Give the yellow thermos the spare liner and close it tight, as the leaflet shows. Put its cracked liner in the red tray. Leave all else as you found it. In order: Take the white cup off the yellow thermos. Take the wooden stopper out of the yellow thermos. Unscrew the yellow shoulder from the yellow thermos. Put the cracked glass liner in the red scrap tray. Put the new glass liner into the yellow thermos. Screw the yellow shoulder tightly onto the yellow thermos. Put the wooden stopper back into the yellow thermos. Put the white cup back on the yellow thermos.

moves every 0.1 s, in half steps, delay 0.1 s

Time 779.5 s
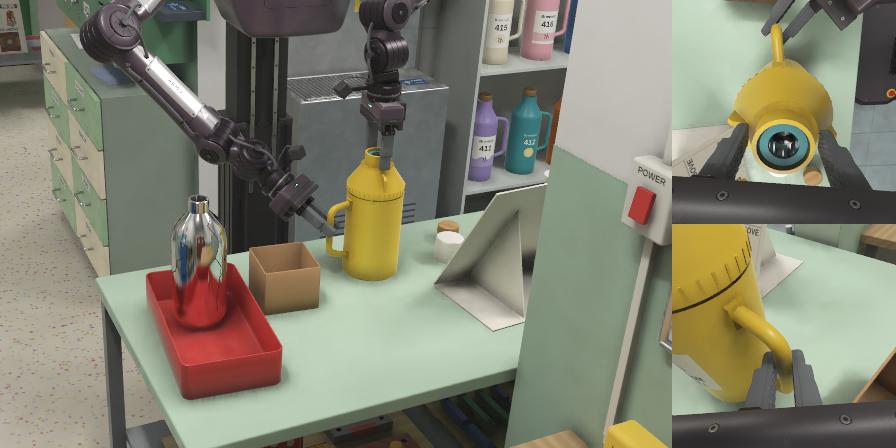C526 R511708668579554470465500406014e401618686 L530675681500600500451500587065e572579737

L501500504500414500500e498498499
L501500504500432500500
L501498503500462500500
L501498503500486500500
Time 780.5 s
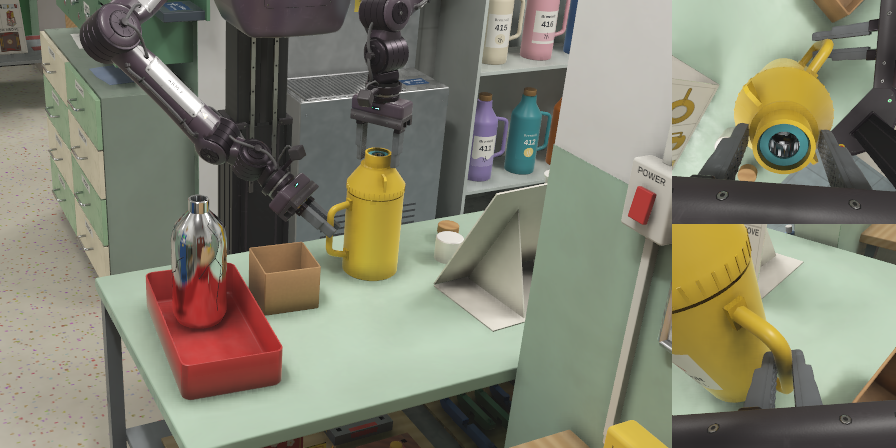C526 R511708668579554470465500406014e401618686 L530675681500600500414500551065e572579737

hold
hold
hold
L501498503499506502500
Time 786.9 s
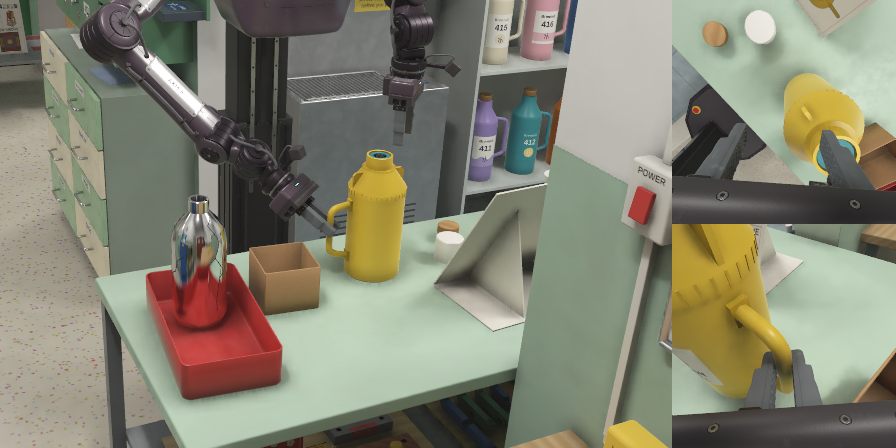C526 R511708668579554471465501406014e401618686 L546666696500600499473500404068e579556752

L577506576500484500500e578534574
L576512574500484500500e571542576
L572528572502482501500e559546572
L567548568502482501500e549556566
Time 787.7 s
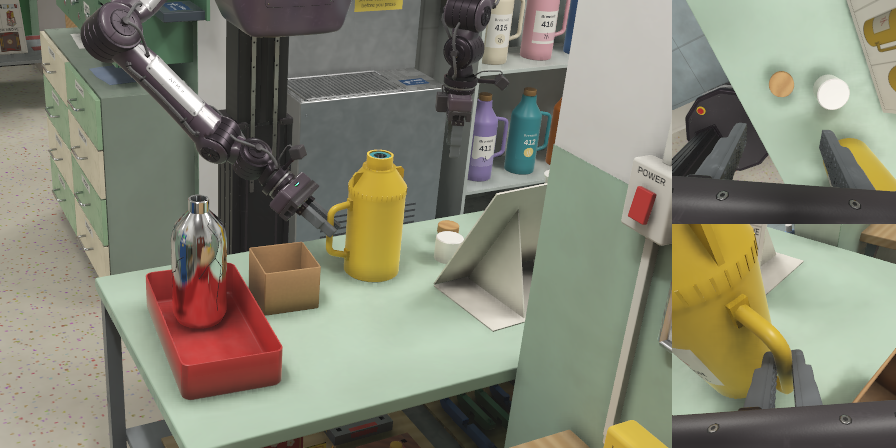C526 R511708668579554470465500406014e401618686 L573687722500600500500500400068e602580778

L504604508500482500500e498560476
Re504498499 L499602502498484499500e491552465
L497602501498486499500
L499596502498486499500
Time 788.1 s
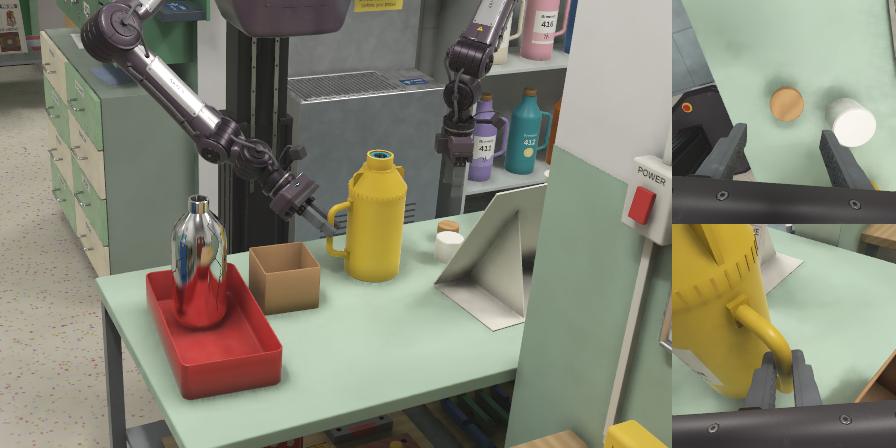C526 R511708668579554470465500406014e401618686 L574711722500600500513500401068e601592772

L499574502498490499500
L497548501498494499500
L497522501498496499500
L499506502
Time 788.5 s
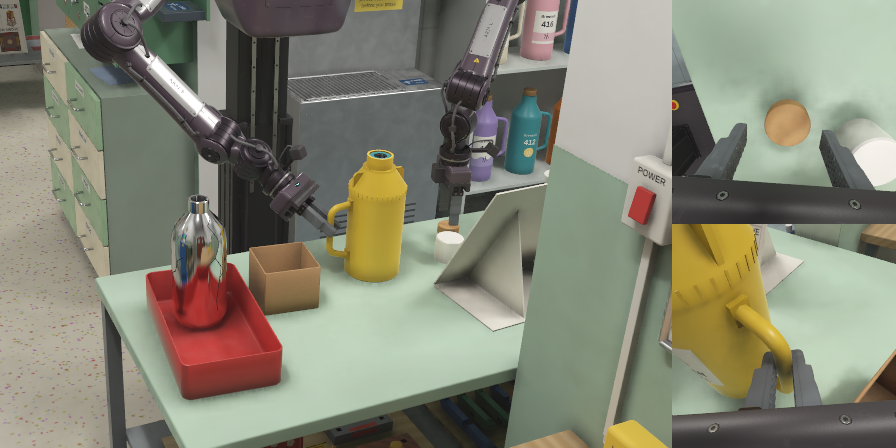C526 R511708668579554470465500406014e401618686 L574723723501600500519500402068e599600769

hold
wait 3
L498498499
hold
L497498501
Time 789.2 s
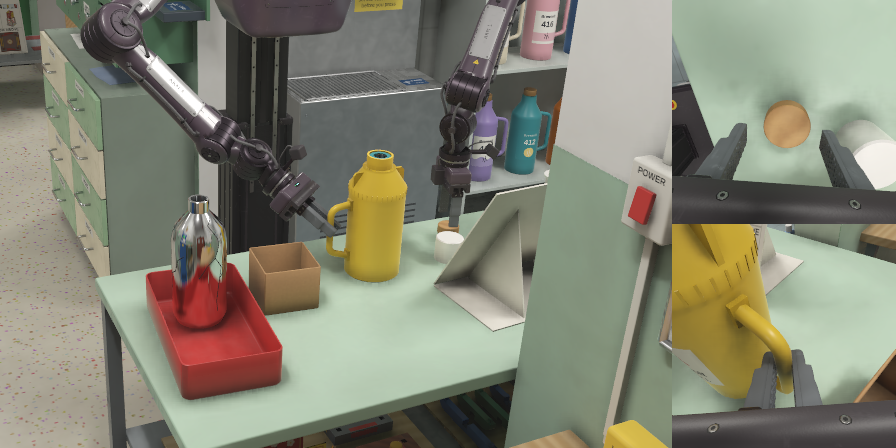C526 R511708668579554470465500407014e401618686 L574723722500600500519500402068e599600769

hold
hold
L501510498
L501522496
L501530498
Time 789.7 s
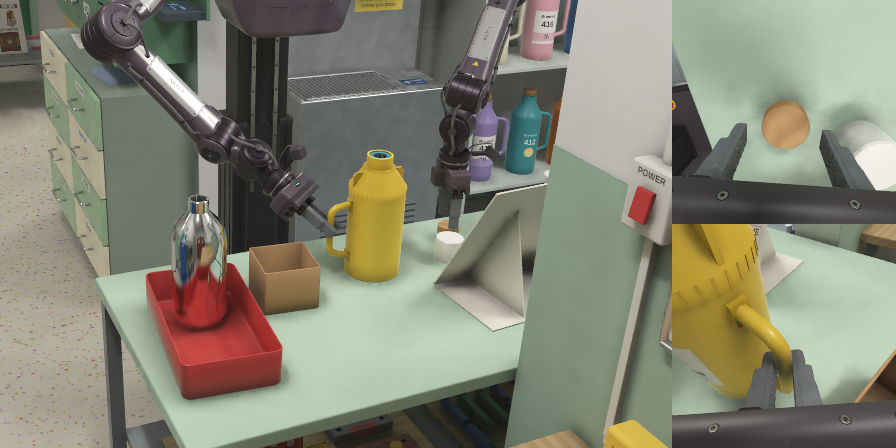C526 R511708668579554470464500407014e401618686 L574725721500600500519500402068e598601768

L502530501
L502518501500500500500
L499506502
hold
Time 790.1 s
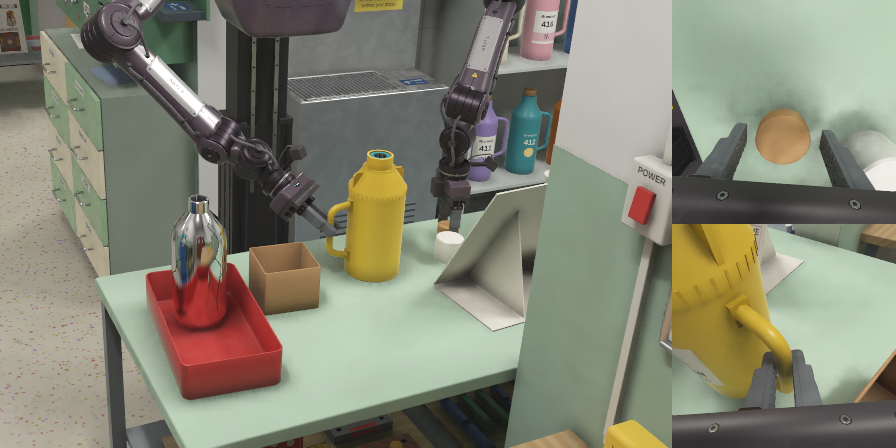C526 R511708668579554470464500407014e401618686 L574730721500600500519500402068e597604766

L499498502500500500465
hold
hold
hold
hold
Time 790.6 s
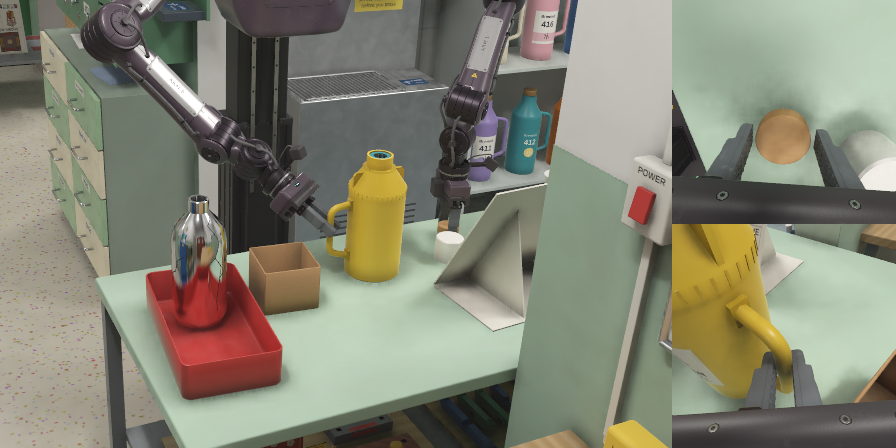C526 R511708668579554470464500407014e401618686 L574730721500600500519500402047e597604766

hold
hold
hold
L499480502
L499456502
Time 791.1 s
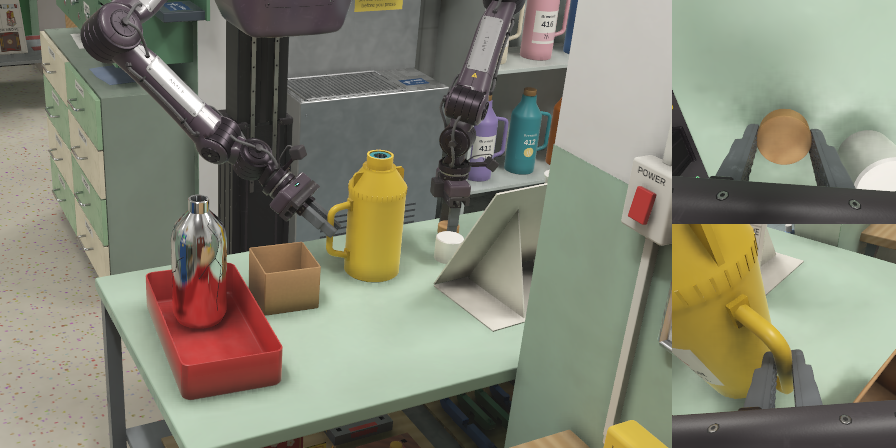C526 R511708668579554470465500407014e401618686 L574728721500600500518500402046e597603767

L499428502
L499408504
L499396502
Re504504499 L499392502e512444526
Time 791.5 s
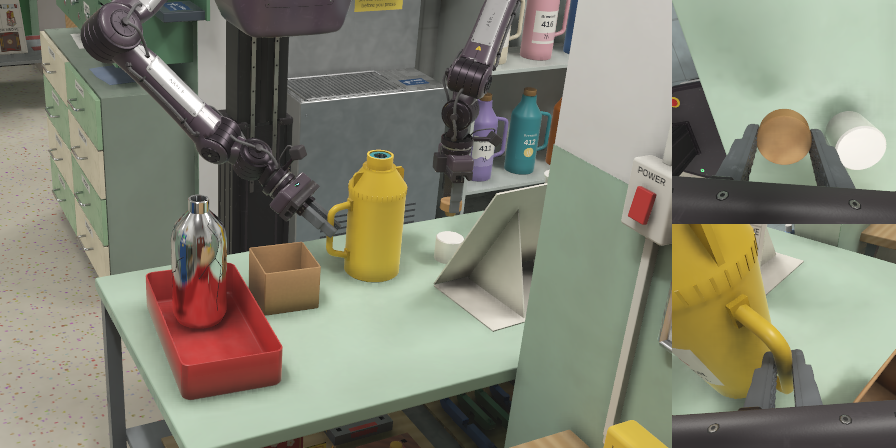C526 R511708668579554470464500407014e401618686 L574709721500600499519499402046e601593773

L499390502e508442524
L497392501
L491392495
L485396488
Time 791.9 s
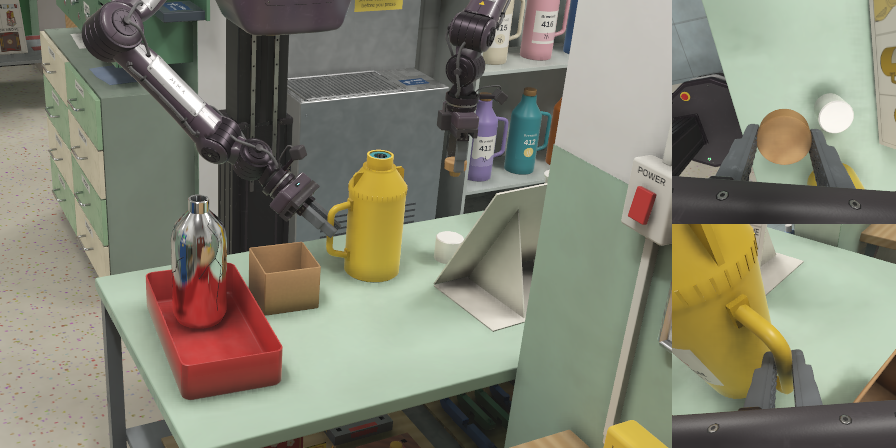C526 R511708668579554470464500407014e402617686 L574689721500600500519500402046e603584778

L471402475
L456412461
L440430447e470460436
L431450437e456454421
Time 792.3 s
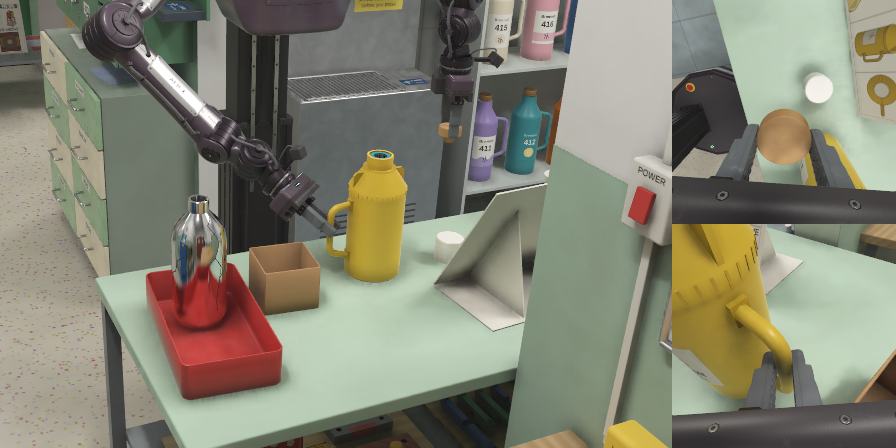C526 R511708668579554470464500407014e401618686 L565667713500600500519500402046e599573773

L425470431e445462410
L421484429
L419494429
L421498429
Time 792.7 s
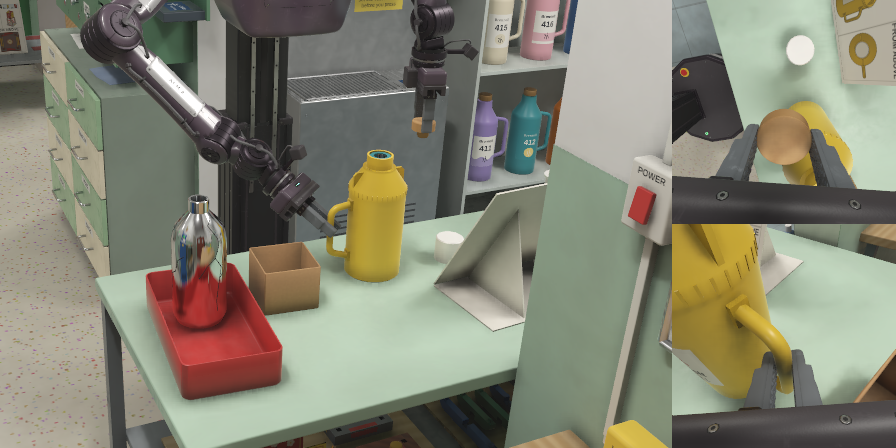C526 R511708668579554470464500407014e401618686 L550663699501600501519501402046e590568758

L423500430
L428498434
L443498450
L463498468
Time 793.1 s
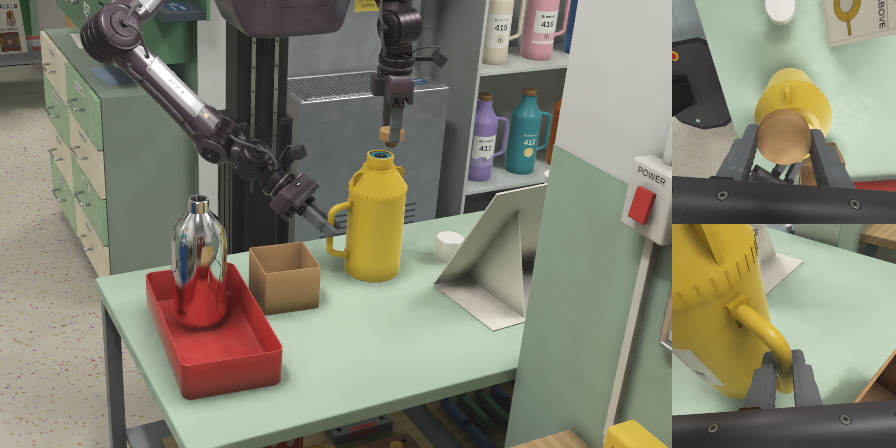C526 R511708668579554470464500407014e401618686 L533663682500600501519501402046e573569740

L482498485
hold
hold
hold
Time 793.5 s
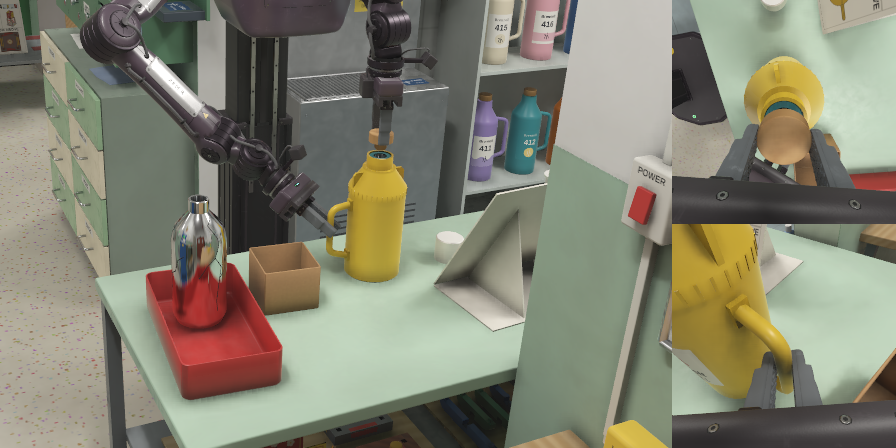C526 R511708668579554470464500407014e401618686 L530663680500600500519500402046e570570738

hold
hold
L502500505
hold
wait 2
